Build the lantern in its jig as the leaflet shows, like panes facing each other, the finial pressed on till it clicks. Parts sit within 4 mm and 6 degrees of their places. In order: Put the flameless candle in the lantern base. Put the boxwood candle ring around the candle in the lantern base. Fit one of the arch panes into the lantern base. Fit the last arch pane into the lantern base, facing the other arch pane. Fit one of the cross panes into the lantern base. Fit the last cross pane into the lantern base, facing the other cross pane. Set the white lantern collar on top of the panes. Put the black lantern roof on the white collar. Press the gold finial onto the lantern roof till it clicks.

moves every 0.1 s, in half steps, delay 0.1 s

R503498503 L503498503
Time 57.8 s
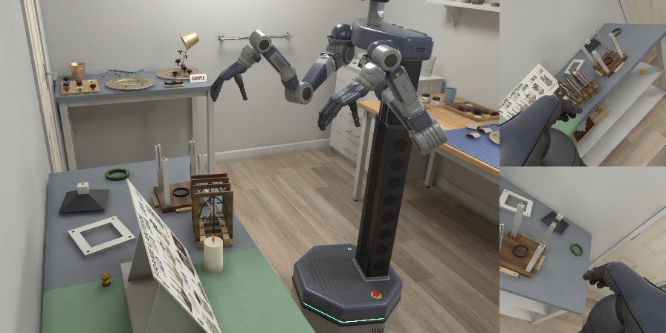C524 R481618667500600500401500486096t515488623i521606624m504606625r487607622l472604602e552622704 L570613584500600500599500514096t515512623i521394624m504394625r487393622l472396602e643623587

B503500500
B511501499
B521501498
B531502497
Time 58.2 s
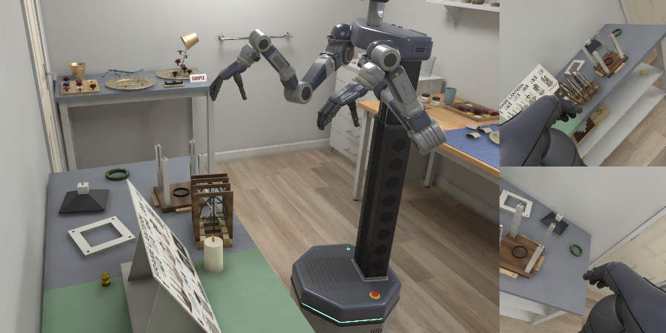C524 R478617667499600500401499486096t515488623i521606624m504606625r487607622l472604602e547622703 L567613583499600500599501514096t515512623i521394624m504394625r487393622l472396602e638623586

B540502497
B547503496
R496502502 L496500502 B551503496
B553503496
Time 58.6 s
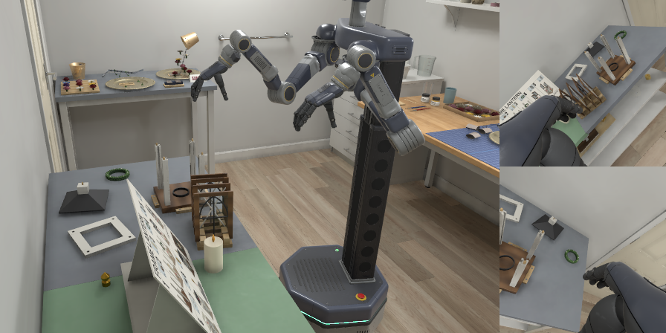C524 R457618664500600500401500488096t515488623i521606624m504606625r487607622l472604602e528622701 L544613580500600500599500513096t515512623i521394624m504394625r487393622l472396602e617623582

B554503496
B552503495
B548503496
B541502497
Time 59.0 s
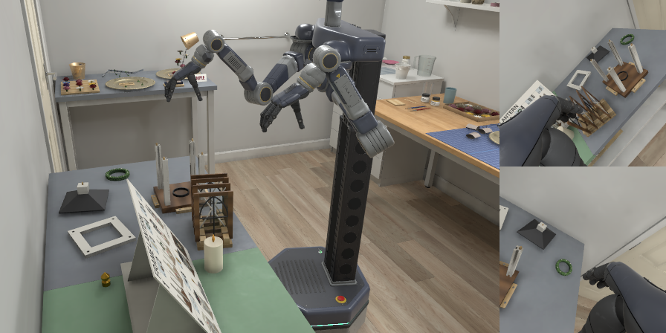C524 R434619662500600500401500489096t515488623i521606624m504606625r487607622l472604602e505622697 L520613576500600500599500511096t515512623i521394624m504394625r487393622l472396602e593623578

B534502497
B525502497
B515501499
hold
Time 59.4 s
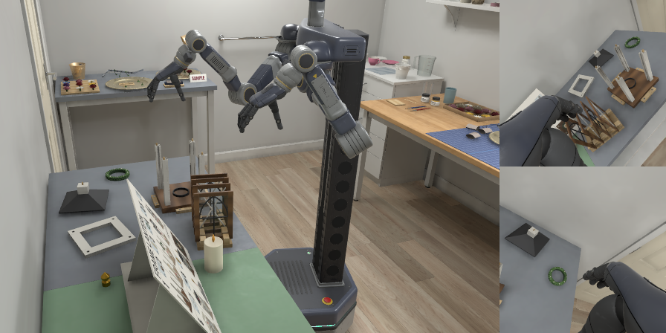C524 R422619661500600500401500490096t515488623i521606624m504606625r487607622l472604602e494622696 L508613575500600500599500511096t515512623i521394624m504394625r487393622l472396602e581623576

hold
hold
hold
hold
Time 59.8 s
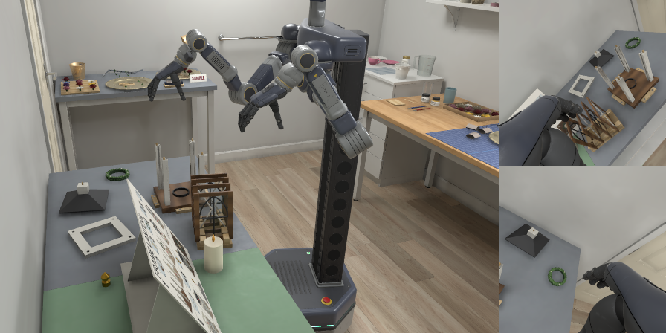C524 R424618661500600500401500489096t515488623i521606624m504606625r487607622l472604602e494622696 L509613575500600500599500511096t515512623i521394624m504394625r487393622l472396602e581623576

hold
hold
hold
hold
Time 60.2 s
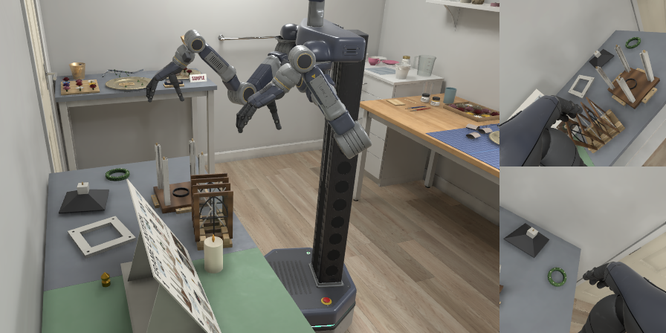C524 R422618661500600500401500490096t515488623i521606624m504606625r487607622l472604602e494622696 L508613575500600500599500511096t515512623i521394624m504394625r487393622l472396602e581623576

hold
hold
L503502500
L509510494500496500500
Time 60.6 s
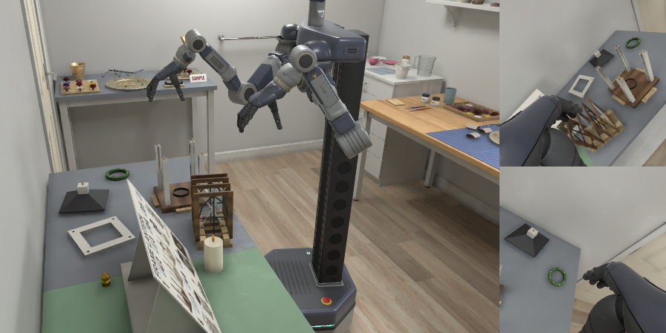C524 R422618661500600500401500490096t515488623i521606624m504606625r487607622l472604602e494622696 L509613574500600500599500511096t515512623i521394624m504394625r487393622l472396602e581623576

L517520490503492500500
L526530485503490500500
L533540480503488500500
L540548477503486500500
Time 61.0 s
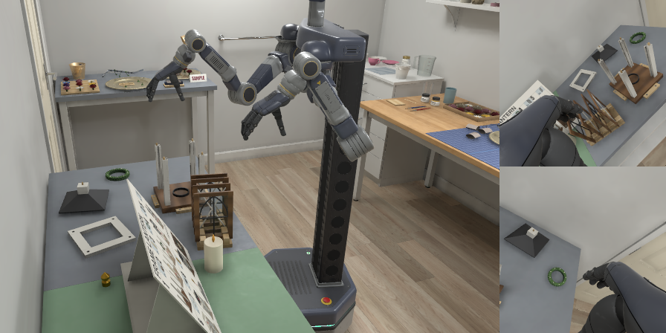C524 R423618661500600500401500490096t515488623i521606624m504606625r487607622l472604602e494622696 L513620571500600502598499518096t515512623i521394624m504394625r487393622l472396602e585629582

L544556478503484500500
L550562480503482500500
L554568485503480500500
L554572491504480501500e519552584
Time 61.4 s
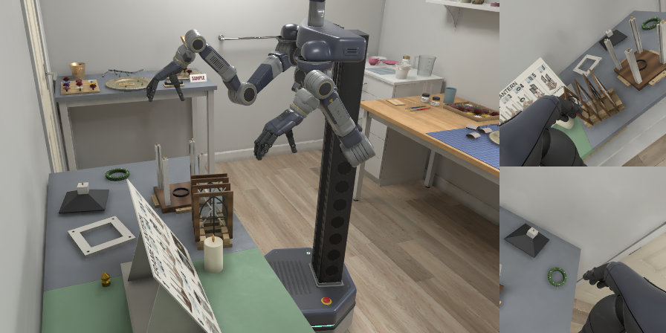C524 R422618661500600500401500490096t515488623i521606624m504606625r487607622l472604602e494622696 L524634566500600505595499531096t515512623i521394624m504394625r487393622l472396602e591641597

L554574495503480502500
L550574500502478501500
L545572506500478503500
L538566509499480504500
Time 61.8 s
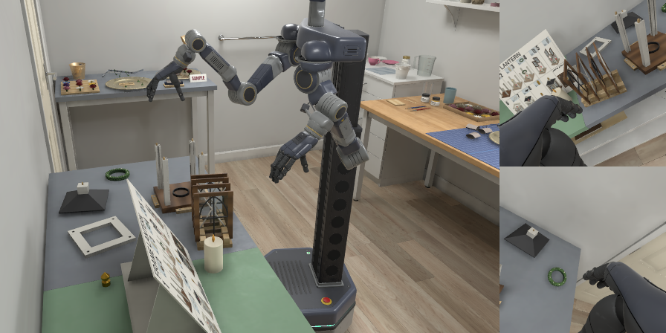C524 R423618661500600500401500490096t515488623i521606624m504606625r487607622l472604602e494622696 L534651565496600507589500547096t515512623i521394624m504394625r487393622l472396602e589653618

L530558510498480506500
L521550508495480506500
L514542505494482505500e427530568
L509532502491482506500e424522555
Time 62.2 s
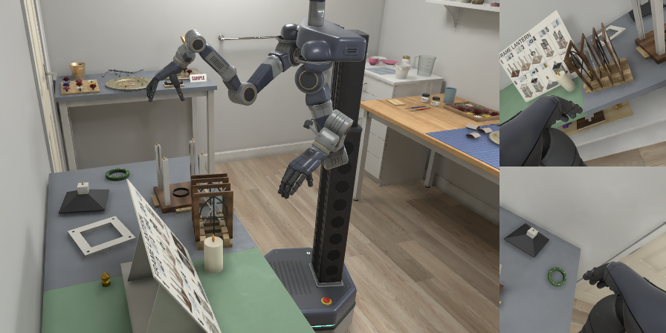C524 R422618661500600500401500490096t515488623i521606624m504606625r487607622l472604602e494622696 L539663567491600503581506559096t515512623i521394624m504394625r487393622l472396602e575661636

L506520495488482506500
L504510488488482506500
L502502481486484505500
L504494478485484504500e419500502
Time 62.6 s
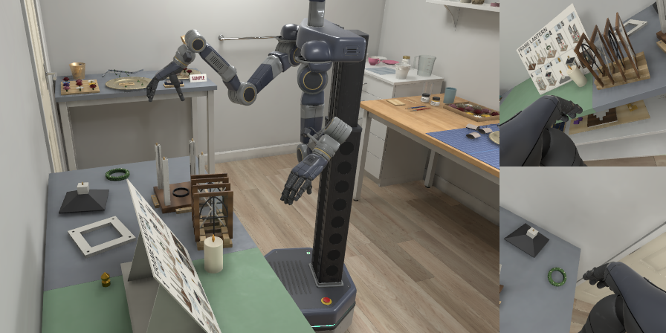C524 R422618661500600500401500490096t515488623i521606624m504606625r487607622l472604602e494622696 L539666563486599492571515568096t515512623i521394624m504394625r487393622l472396602e555664642

L508486476484484501500e422496491
L510480473484484501500e429492482
L510480473486486499500e438490479
L514480475488488499500e448490479
